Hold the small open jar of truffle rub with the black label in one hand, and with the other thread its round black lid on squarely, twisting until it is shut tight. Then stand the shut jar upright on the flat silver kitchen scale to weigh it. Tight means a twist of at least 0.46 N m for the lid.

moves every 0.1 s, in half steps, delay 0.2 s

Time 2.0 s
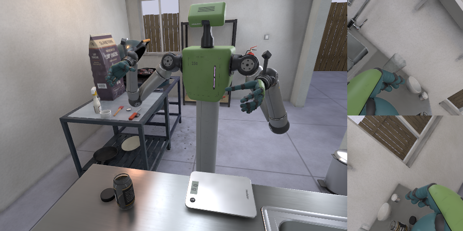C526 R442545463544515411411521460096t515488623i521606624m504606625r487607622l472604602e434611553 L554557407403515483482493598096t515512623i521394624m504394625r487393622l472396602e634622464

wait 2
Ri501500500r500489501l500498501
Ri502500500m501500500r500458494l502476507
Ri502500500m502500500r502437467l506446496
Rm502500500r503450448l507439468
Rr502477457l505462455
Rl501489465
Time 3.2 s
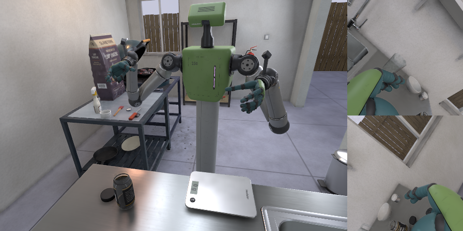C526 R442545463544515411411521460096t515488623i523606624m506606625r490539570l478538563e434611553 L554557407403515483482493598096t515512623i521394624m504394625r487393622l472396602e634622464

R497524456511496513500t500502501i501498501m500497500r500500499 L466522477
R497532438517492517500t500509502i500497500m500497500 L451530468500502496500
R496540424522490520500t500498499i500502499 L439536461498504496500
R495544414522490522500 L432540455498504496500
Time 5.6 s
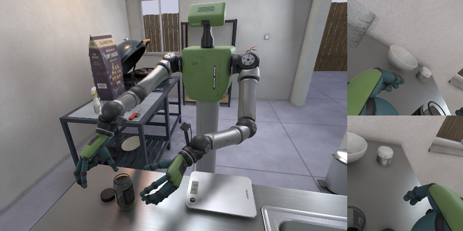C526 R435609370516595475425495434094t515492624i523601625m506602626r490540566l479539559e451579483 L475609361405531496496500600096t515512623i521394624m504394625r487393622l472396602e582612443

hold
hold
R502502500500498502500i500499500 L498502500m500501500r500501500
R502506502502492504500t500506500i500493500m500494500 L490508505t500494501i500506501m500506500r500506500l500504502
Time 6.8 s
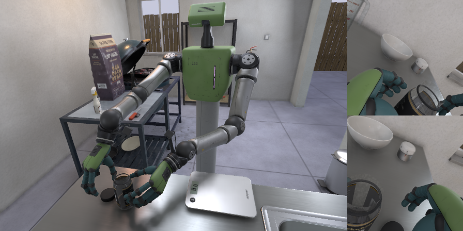C526 R437618370512598486446495416065t515507625i523586625m506587626r490540566l479539559e453579482 L462616363405531495495500600074t515496625i521408626m504406625r488407622l472405607e569610446

R504536502502492502500t500497500i500501500m500501500 L488502497m500499500
R502530502 Lm500499500
R500522502
R500512500t500499500
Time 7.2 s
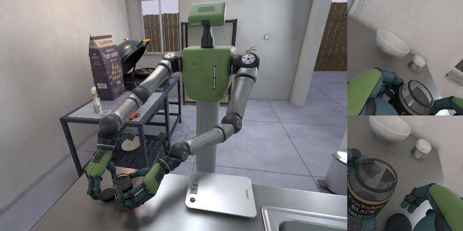C526 R438624371510599492458497409056t515512624i523583625m506583625r490541566l479539559e455580481 L457617363405531495495500600069t515493625i521410626m504408625r488407622l472406607e565607445

R500508500
hold
hold
hold
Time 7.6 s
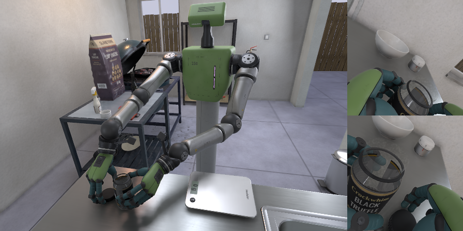C526 R438628371510599492459497409061t515509624i523584625m506585625r490541566l479539559e456582482 L456617363405531495495500600076t515498625i521408625m504408625r488407622l472406607e565606445

R500502500
R500504500
R500504500
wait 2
R498502500t500505500i500495500m500495500 L500502500t500496500i500506500m500505500r500505500l501510502e505496492
R498500500
Rt500505500i500495500m500495500 L500502500t500496500i500506500m500505500r500505500l500509501
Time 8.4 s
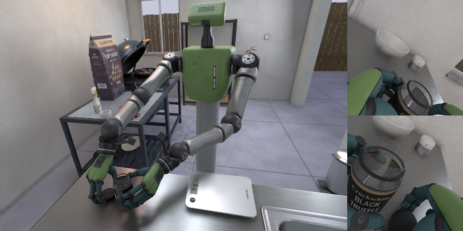C526 R438629371510599492458497409061t515509624i523584625m506585625r490541566l479539559e456582481 L457617363405531495495500600076t515498625i521408625m504408625r488407622l472406607e565606445

Rt500505500i500495500m500495500 Lt500496500i500506500m500505500r500505500l500505500
Rt500504500i500495500m500495500 Lt500496500i500505500m500505500r500505500l500505500
R500500500t500504500i500495500m500495500 Lt500496500i500505500m500505500r500505500l500505500
Rt500499500i500495500m501500500 Lt500496500i500505500m500505500r500505500l500505500
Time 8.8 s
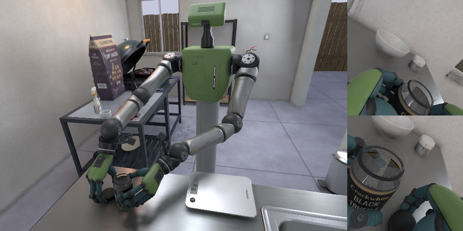C526 R438629371510599492458497409050t515513624i523578625m506579625r490541566l479539559e456582481 L457617363405531495495500600065t515494625i521415625m504414625r488413622l473417609e566606444

Ri500498500 Lt500496500i500505500m500505500r500505500l500505500
Rt501517498i500494499m500493498r500500499l500500499 Lt500496500i500505500m500505500r500505500l500505500
Rt503534492i499487497m499485496r500500497l500500497 Lt500493500i500503500m500502500r500505500l500499500
Rt504545484i498480494m499479493 Lt501475497i500511499m500505499l500498500
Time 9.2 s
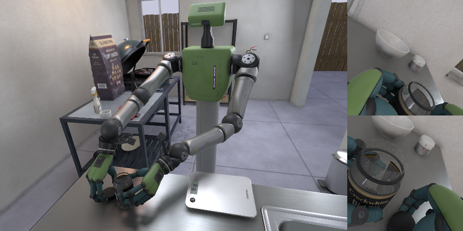C526 R438629371510599492458497409047t515513625i523574625m507577625r490541566l479539559e456582482 L457617363405531495495500600055t515490625i521421625m504420625r488420622l473424609e566606444

Rt504542485i498479494r500500497 Lt503459489i499518496m500509497r500505499
Rt504543484i497477493m499477492r500500497l501501498 Lt503455487i499522495m500511497r500506499
Rl501501498 Lt503455485i499525494m500515496l500501500
Rr500500497l501501498 Lt502456486l500503500
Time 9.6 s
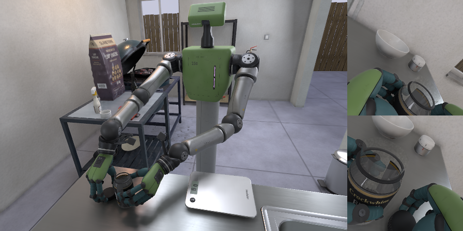C526 R438629371510599492458497409041t516518624i524573625m506575625r490541563l479539557e456582482 L457617363405531495495500600051t516488625i521422625m504421625r487422622l473424609e566606444

Rl500500498 Lt501456486r501507499
Rt503543484r500501497l500500498
hold
R500496500r500501498l500501498
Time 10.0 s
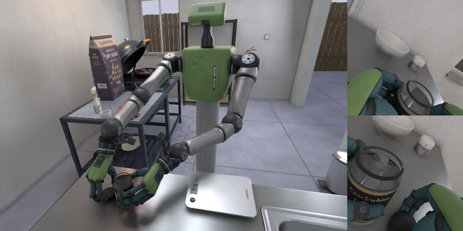C526 R438629371510599492458497409041t516518624i523573625m505575625r490541560l479540554e456582482 L457617363405531495495500600050t517487625i520422625m503421625r487422622l472426609e566606444

R500488500500498500500
R498478500500494500500r500501498 Lt499456486
R498458500500488500500
R500436500500484500500 L500500500
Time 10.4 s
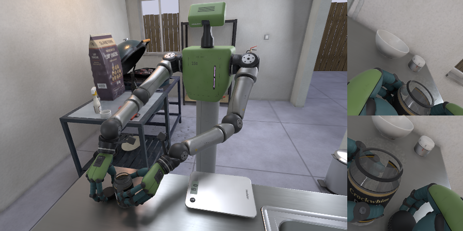C526 R438627371510599492459497409041t516518624i523573625m505575625r490542557l478541552e455582482 L457617363405531495495500600050t517487625i520422625m503421625r487422622l472426609e566606444

R504414500500478500500 L500490500
R506404504500470500500t502543484r499501500l500501500 L500476500
R513402509500466500500 L502456502500502500500
R519416513500464500500e486458497 L506442506500506500500
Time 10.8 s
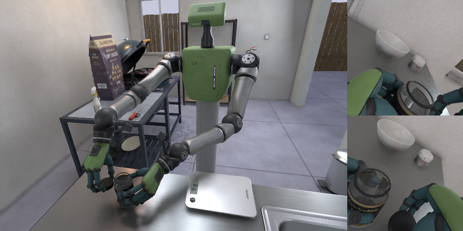C526 R438614371511599493470496405041t516518624i523573625m505575625r490542556l478541551e453577481 L457617363405531495495500600050t516487625i520422625m503421625r487422622l472426609e566606444

R527434516500462500500 L522446518500516500500
R532448520500462498500 L535458535500528500500
R536462523500464498500 L544478547498534498500e598478450
R538472525500464500500 L544494551498536498500t499456486i500525494m501515497e599466452
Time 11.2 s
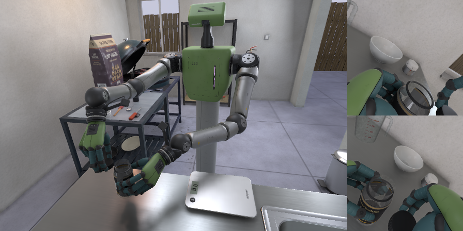C526 R442596374512599496498496400041t515518624i523573625m505575625r490543556l478542551e449568481 L459606365405531501501500600050t516487625i520422625m503421625r487422622l472426609e571605440

R540476527502462500500 L546504551500538500500
R540478527502462498500 L548504548500538500500
R540476527500462498500 L550504548500536498500
R540478527500464500500 L548502550500538500500
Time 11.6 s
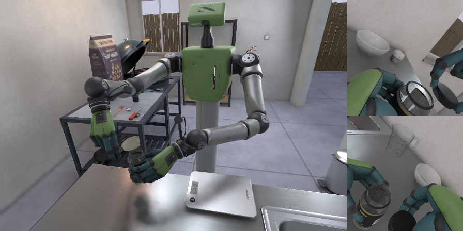C526 R451589380512599500526496403041t515518624i523573625m505575625r490543556l478542551e448567482 L468604377409532525527501596050t514487625i521423625m503420625r487421622l472426609e591599430

R542476527500464500500 L546500553500538500500
R540478525502464498500 L546500551500538500500
R540478527502462498500 L544500551500538500500
R542478527500462500500 L546500549500536500500
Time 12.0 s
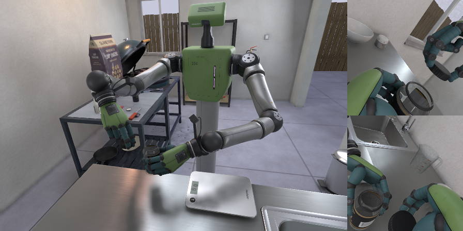C526 R460584386512599503552496414041t515518624i523573625m505575625r490543556l478542551e449567481 L479605388419533548551500586050t513487625i521423625m504420625r487421622l472426609e603598429

R540480527498462500500 L546500551498536500500t503456485r501507499
R538484525500464500500t502542484m501477492 L542502549498536500500
R538490525498464500500 L538502543500532500500
R538492523498462500500 L531502534500526500500
